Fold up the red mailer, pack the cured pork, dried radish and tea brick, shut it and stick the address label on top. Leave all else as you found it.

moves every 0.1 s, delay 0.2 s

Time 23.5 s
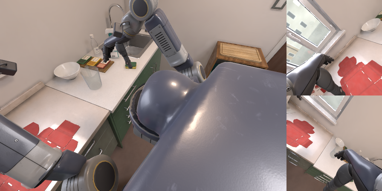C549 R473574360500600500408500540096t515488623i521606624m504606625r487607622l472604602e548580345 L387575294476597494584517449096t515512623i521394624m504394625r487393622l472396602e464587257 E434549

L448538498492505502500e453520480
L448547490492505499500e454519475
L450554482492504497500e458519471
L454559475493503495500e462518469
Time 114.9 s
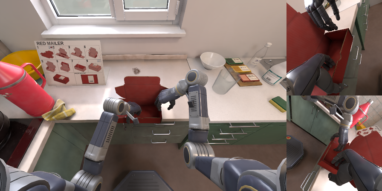C552 R529643340505600500400505503030t515525624i521571626m504570626r488569621l472571610e552627277 L486662335489599494435488425062t517494624i519416625m504417625r488421621l473420609e450634252 E500552

Lt498496500
Lt498497500
R498500499500503500500t500497500i500502500m500502500r500503500l500503500 L497506494496500503500m500499500l500499500
R495500498500509499500 L496495492496499503500t498498500i502500501m500498500r500496500l500496500
R493500496500513498500t500495500i500504500m500504500r500504500l500504500 L496484491496498503500t498502500i502498500m500494500r500491500l500494500
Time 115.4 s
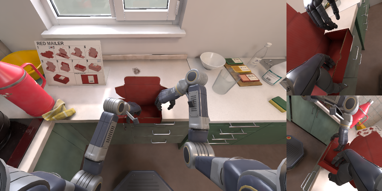C552 R529642340505600500400505504029t515525624i521569625m504569625r488569621l472571610e552627277 L486662335489599493435488425062t517493624i519415625m504418625r488421621l473420609e450634252 E500552

R492499494500514498500t500497500r500503500 L497474492498497502500t499504500i500496500m500494500r500490500l501494500
R492499494500514498500t500496500i500505500m500505500r500504500l500504500 L498469491
R491500495500514498500r500503500 L500463490t500502500
R491500495500513498500t500495500i500505500m500505500r500505500l500505500 L495468489501498499500t500496500i500503500m500501500r500502500l499499500
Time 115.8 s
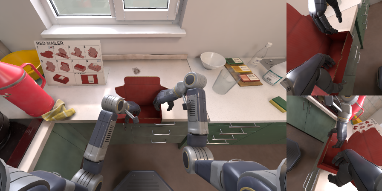C552 R526642338508600498403508523038t515520624i521573625m504573625r488574621l472576610e550629271 L484653331487599490438484423067t515494624i521412625m504412625r488412621l473412609e451633254 E500552

R491500495499513498500 L485485486503493495500t500489500i500506500m500503500
R490500494500514498500t500495500i500505500m500504500r500505500l500505500 L477498483504490492500t500499500i500501500m500501500r500504500l499502500
R489499493500514498500m500503500 L474501482505489492500t501487499i500508500m500505500r500503500l500503500
R490499494500514498500t501495500i500504500m500505500r500505500l500504500 L474501483506489492500t500499500i500503500m500502500
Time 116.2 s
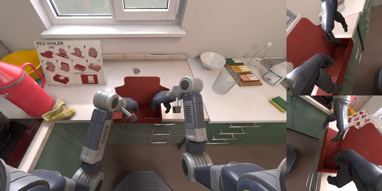C552 R522642336510599495410511543048t514515624i521579625m504579625r488579621l473581610e549631266 L480643326493599493443490419059t515488624i521416625m504413625r488413621l472411609e449634248 E500552

R490500495500514498500r500503500 L475502485506489492500i500503500m500505500r500504500l500503500
R490500494500513498500t500495500i499504500m500505500r500504500l500504500 L476503485505489492500t499501500i500502500m500505500r500505500l500505500
R489500494500513498500m500503500r500503500 L476504484505489492500t500499500r500505500
R488500494500514498500t500495500i500505500m500504500r500505500l500504499 L476506483506489492500t500497500i500504500m500505500r500504500l500504500
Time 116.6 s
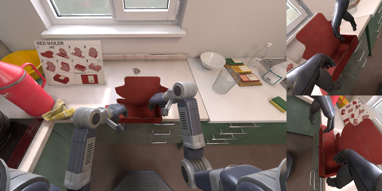C552 R518642334512599493422514561058t515510624i521583625m504584625r488584621l472586610e548632263 L469644320506600501457504410053t515486624i521419625m504417625r488417621l472416609e446633229 E500552

R488499493500514498500m500503500 L476507482506489493500t501490499i500505500m500502500l500502500e499482451
R491509495500511499500 L481505485505491494500t500499500i500502500m500502500
R496528502 L491502492t500491499i500506500m500503500
R499539506500501500500 Lt500504500i500499500m500501500
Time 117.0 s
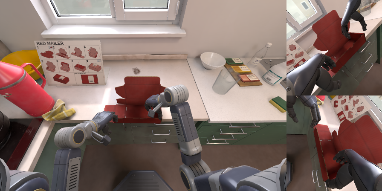C552 R513643331513599490437516576068t515505624i521588625m504589625r487589621l472591609e548632260 L459646313516598512474516405042t515480624i521424625m504422625r488422621l472421609e447626209 E500552

R501537507
R501531505500500500500
R501525503
R500517501
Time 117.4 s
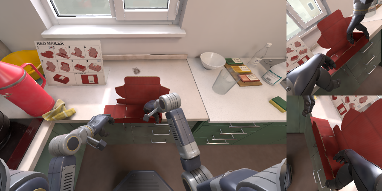C552 R512658334513598489439517577069t515505624i521589625m504589625r487590621l472591609e550633255 L458646312518598513476517405043t515482624i521424625m504424625r488422621l472421609e447625208 E500552

R502512499
Ri500504500
Ri500505501
Rt500502500i500506501m500502501
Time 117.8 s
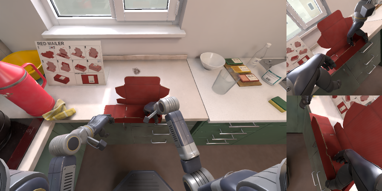C552 R512662336511599492439514578068t515504624i521585625m504588625r487590621l472591609e550634255 L458646313518597514475518405045t515483624i521424625m504423625r488422621l472421609e447625209 E500552

Rt499502500i500507501
Ri500508500 L500500501
Rt499502500i500509500m500502500 L501501503
R502511498
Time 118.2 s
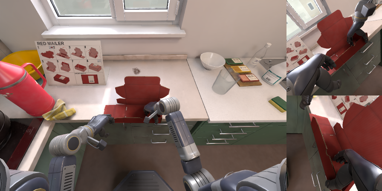C552 R512662336511599492438513578067t515504624i521585626m504588625r487590621l472591609e550634254 L458646313518597514475518405045t515483624i521424625m504423625r488422621l472421609e447625209 E500552

Ri500510499 L501500503
Ri500511499
Ri500512499
hold
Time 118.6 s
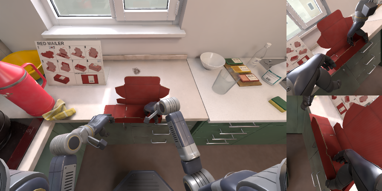C552 R512662336511599492439513578067t515505624i521585625m504589625r487590621l472591609e550634254 L458646313518597514475518405045t515483624i521424625m504423625r488422621l472421609e447626210 E500552

Ri500513499 L500506501499500499500
L500518501499500498500
Ri500514499 L500526501499501497500
Rt499500500 L500528501498501496500
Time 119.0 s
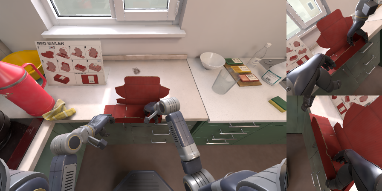C552 R512662336511599492438513578067t515505624i521586625m504590625r487590621l472591609e550634254 L458650313519597513476517405045t515483624i521424625m504423625r488422621l472421609e447625209 E500552

Ri500515499 L500523507498500497500
L498511520
Ri500516499m500500501 L499501531
Ri500516498 L502499534499499500500
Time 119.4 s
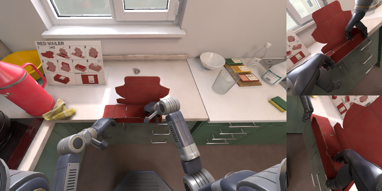C552 R512662336511599492438513578068t515505624i521586626m504590625r487590621l472591609e550634255 L458659317523597511476516404045t515483624i521424625m504423625r488422621l472421609e447627213 E500552

Rt500499500i500517498m500499500 L508499532496496500500
L517498528492493501500
Ri500518497m500499500 L525496521491490502500
L531497513491490502500i501498500
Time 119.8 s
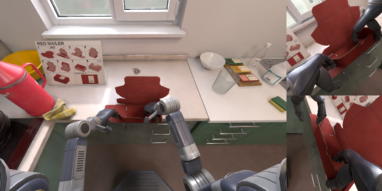C552 R512661336511599492438513578068t515505624i521586626m504590625r487590621l472591609e550634254 L462658330523597506481510402044t515483624i520425625m504424625r488422621l472421609e447633229 E500552

Ri501519497 L532498503493492501500
Ri501519497 L530499492496496500500
Ri501520497 L525500485
L516501483
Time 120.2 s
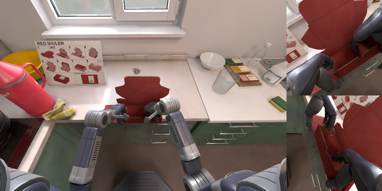C552 R512662336510599492438513578068t515504624i521586626m504589625r487590621l472591609e550634254 L475657331521598498492500400045t515483624i521423625m504423625r488422621l472421609e446634235 E500552

Ri501520497m500499500 L509501487
Rt501500500 L504501494
L494501506
L481500521i500502500
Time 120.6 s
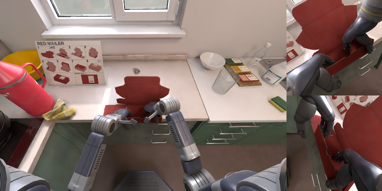C552 R512662336511599492438513578069t515504624i521589625m504589625r487590621l472591609e550634254 L480657326521598498492500400046t515483624i521421625m504423625r488422621l472421609e444633231 E500552

Ri500519496 L474491527499500499500t500497500r500505500l500505500
Rt499500500 L477473520498500497500t501483498i499508499m500504499r500503500l500503500
L484469511497500497500t502468492i499516497m500509498
Rm500501500 L492482504t504462486i499521495m500513497
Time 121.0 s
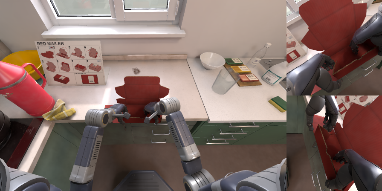C552 R512662336510599492438513578070t516504624i521590625m504588625r487590621l472591609e550634254 L471651334523597497492498400038t516478624i521425625m504424625r488425622l472424609e447634240 E500552

Ri500514498 Lt499514503i500495501m500498501
Ri500513498
Rt500501500
Ri501511498
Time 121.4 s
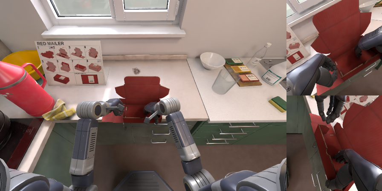C552 R512662336510599492438513578072t515504624i521593625m504589625r487590621l472591609e550634254 L469647334524597495492497400027t516471623i520430625m504428625r488425622l472424609e448634244 E500552

Ri501511499
Ri501510499 L499502502
Ri500509499
R501511499 L499501502
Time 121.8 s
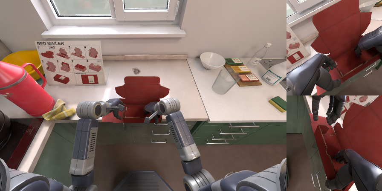C552 R512662336510599492438512578071t515504624i521593625m504589625r487590621l472591609e550634254 L469647334524597495492497400039t515480625i521426625m504426625r488425622l472424609e448634244 E500552

Ri500508499
hold
Ri501507499 L498501502
L483502509500499496500
Rt499501501i501506500 L466503518500498492500
Ri500505500 L459504522500498491500
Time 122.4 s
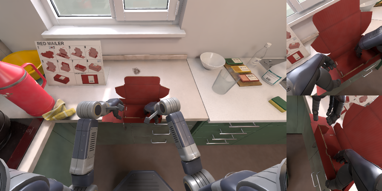C552 R512662336510599492438512578071t515504624i521592625m504589625r487590621l472591609e550634254 L468647335525597495492497400039t515480625i521426625m504426625r488425622l472424609e449634245 E500552

Ri500504500 L460505524501498491500
Rt500507500i500499500m500498500r500496500l500496501 L475509532501497491500
Rt501521499i500490501m500495500 L491514540501497492500
Rt502535495i500482500m500491499 L499515544501498493500
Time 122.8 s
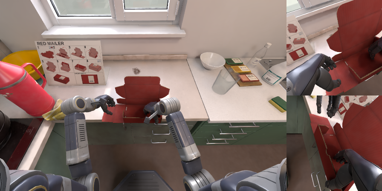C552 R512662336510599493438512578073t515503625i521592625m504589625r487589621l472591609e550634254 L452649345538592497495499400039t515480625i521426625m504426625r488425622l472424609e449633256 E500552

Rt502533495i500481500m500492499 L501515545501498493500
Rt500526496i500482499m500494499r500498500l500498500 L502514546501498494500
Rt499515498i500487500m500500501r500496500l500496500 L504512545501499495500
Rt499509499i500492500m500503500r500496500 L516508535500499497500r500501500
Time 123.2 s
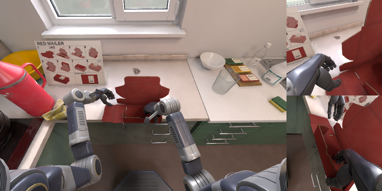C552 R512662336510599493439512578059t517511625i521590625m504580624r487586621l473587610e550634254 L451655364549587499498500400039t515480625i521426625m504426625r488425622l472424609e447629271 E500552

Rt498506500i500496501m500504501 L528505520500499498500
Rt498505500i500498501 L521504498
Rt498504500i500500501m500502500 L506502480
Rt498503500 L500502472
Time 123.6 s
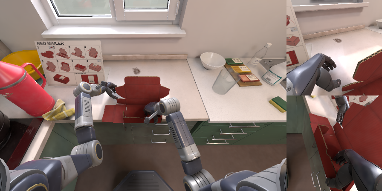C552 R512662336510599492439512578061t517508624i521585625m504583625r488582621l473583610e550634253 L459658376554584499498500400040t515481625i521426625m504426625r488426622l472424609e449627276 E500552

Ri500501500m500501500 L503503472
Rt498502500m500501500 L507502477500500494500
L509500484500500486500
Rt498502500i500502501 L509498490499500483500
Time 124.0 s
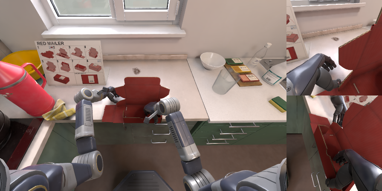C552 R512662336510599492439512578062t517507624i521585625m504584625r488581621l473583610e550634254 L460659365554584500499500400039t515480625i521426625m504426625r488426622l472424609e450631265 E500552

L509496494499500482500
Rt498502500 L510496496500501482500
L510496498500501482500
L512495499500500483500
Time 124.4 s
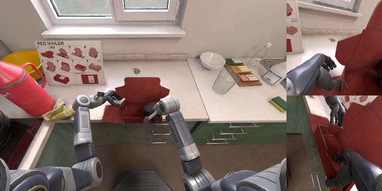C552 R512662336510599492439513578063t517506624i520585625m504584625r488581621l473583610e550634254 L465657361574567500499500400039t514480624i521426625m504426625r488426622l472424609e450632262 E500552

Rt498502500 L514495499500500483500t502499499l500501500
L519498494501500486500i500501500m500501500
L522501490503500491500t502497500i500503500m500503500r500503500l500503500
L516502493502500496500t501495500i500502500m500501500
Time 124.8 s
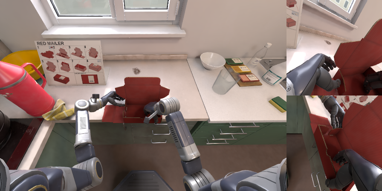C552 R512662336510599492439513578063t517506624i520584625m504585625r488581621l473583610e550634254 L471654360589546499499501400038t514480624i521426625m504426625r488426622l472424609e450632261 E500552

L506501499t501491499i500504500m500501500r500504500l500504500
L501500502t500495499i500501500
L500500503t500495500i500503500m500502500r500504500l500504500
L501500503t500496500
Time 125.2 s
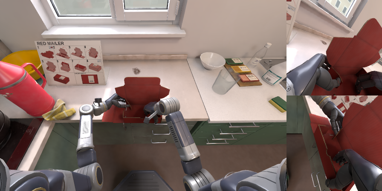C552 R512662336510599492439512578063t517506624i520585625m504585625r488581621l473583610e550634254 L476655358591541500499504400030t515474624i520429625m504428625r488430621l472428609e451633258 E500552

L501500503i500503500m500502500r500503500l500503500
L500500503t500495499i500503500m500503500r500503500l500503500
L500500503
L500500503t500495499i500502500m500503500r500502500l501502500
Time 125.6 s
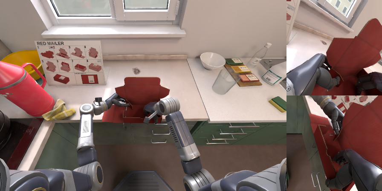C552 R512662336510599492439512578063t517506624i520585625m504585625r488581621l473583610e550634254 L477655359591541500499504400026t515472624i520432625m504430625r488434621l472432609e451633260 E500552

L501500504i500502499r500502500l501502500
Lt500496499l500502500
L500500503t500496500i500502500m500502500r500502500l500502500
L500500503t501496499
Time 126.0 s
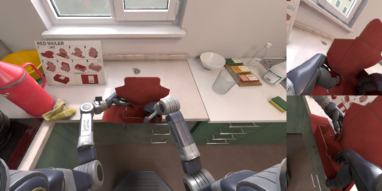C552 R512662336510599492439512578063t517506624i520585625m504585625r488581621l473583610e550634254 L477654360591541500499504400020t515469623i520435625m504433625r488437621l473435609e451632261 E500552

L500500503l500501500
Lt500495499i500502500m500502500r500502500l500502500
Lt500495499
L500500500t500494499i500502500
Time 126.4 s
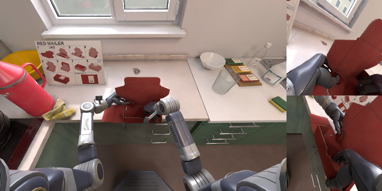C552 R512662336510599492439512578063t517506624i520585625m504585625r488581621l473583610e550634254 L477654361591541500499504400017t515468623i520437625m504435625r488438621l472436609e451632262 E500552

L500500498t500493498i500503499m500502499r500501500l500501500
L500500497t501492498i500503499m500502499r500502500l500501500
L500501497500500499500t501493498i500503499m500502499l500501500
L501501498t500497499i500501500m500501500r499500500l500499500
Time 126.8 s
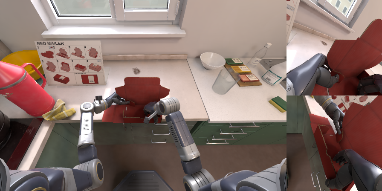C552 R512662336510599492439512578063t517506624i520585625m504585625r488581621l473583610e550634254 L476654361591541500499504400010t515464623i520440624m504438624r488440621l472438609e451632261 E500552

L501500497500500500500t500505501i500497500m500497501r500495500l500495500
L500500496t499511502i501494501m500494501r500492500l500492500
L498500497t500511502m500496501r500494500l500494500
L481500501498500500500t500512501i500493500m500495500r500493500l500494500
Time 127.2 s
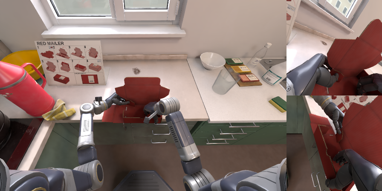C552 R512662336510599492439512578063t517506624i520584625m504585625r488581621l473583610e550634254 L476654359591541501499504400013t515464623i521437625m504437625r488438622l472436609e451633259 E500552

L464499504497500500500t500510501i500495500r500496500l500496500
L470498504498500500500t500504500i500498500
Lt500499500
L499500500
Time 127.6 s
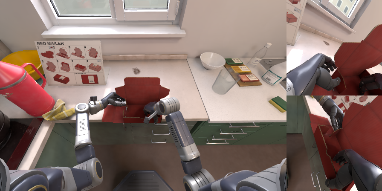C552 R512662336510599492439513578063t517506624i520584625m504585625r488581621l473583610e550634254 L466654360591540500499501400033t515478625i521429625m504431625r488430622l472428609e449631264 E500552

hold
hold
hold
L501500500
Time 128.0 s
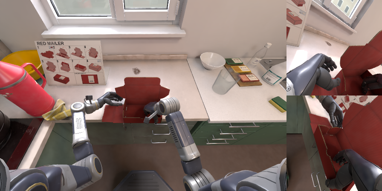C552 R512662336510599492439512578063t517506624i520585625m504585625r488581621l473583610e550634254 L465654360591541499499501400031t515477624i521430625m504431625r488430622l472428609e449631264 E500552

L502499499
hold
hold
hold
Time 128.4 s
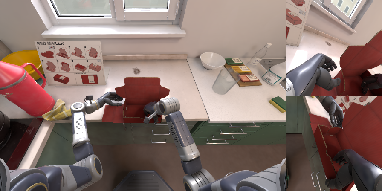C552 R512662336510599492439512578063t516506624i520584625m504585625r488581621l473583610e550634254 L466654360591541499499501400031t515476624i521430625m504431625r488430622l472428609e449631264 E500552

L492497496506501503500t500502500i500497500m500497500r500497500l500497500
L484495493513503507500t500504500i500496500m500495500r500495500l500495500
L481495491516504508500t500505500i500495500m500495500r500495500l500495500
L481495491516504508500
L481495492516503508500t500503500i500497500m500497500r500497500l500497500
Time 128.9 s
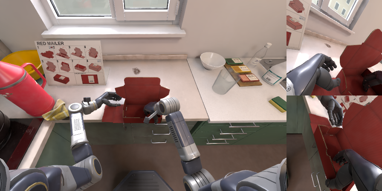C552 R512662336510599492439512578063t516506624i520584625m504585625r488581621l473583610e550634254 L461653358588547502495513401037t515479624i521427625m504427625r488426622l472424609e448632263 E500552

L481494493516503507500r500498500
L481494494516504507500
L481495495516504508500t500501500
L484498491515504508500
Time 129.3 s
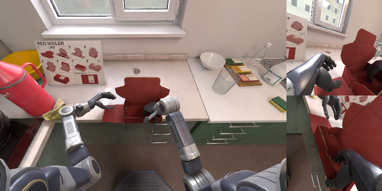C552 R512662336510599492439512578063t516506624i520584625m504585625r488581621l473583610e550634254 L452650355583555511488536408044t515482624i521424625m504423625r488423622l472421609e447632263 E500552

L486501487515504507500
L488503485516504507500
L488503484516503508500
L488503484516503508500
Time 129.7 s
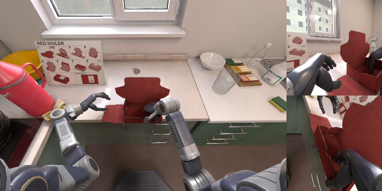C552 R512662336510599492439512578063t516506624i520584625m504585625r488581621l473583610e550634254 L444650350577561520477556420045t515483624i521423625m504423625r487423622l472421609e445632262 E500552

L487502485515504508500
L487502485515504507500
L488502486516504507500
L489503486516504508500
